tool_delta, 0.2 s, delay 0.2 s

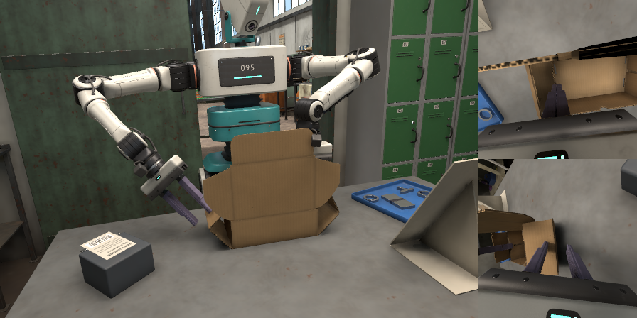R -128 385 803, 64 76 -9, -76 64 10, 48. L 171 383 860, -3 100 0, -98 -3 -20, 0. Base. Camera 460, -2 28 96, 100 6 0

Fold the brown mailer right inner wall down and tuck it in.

R487467523497488485499 L499498513500500500505 B500500500
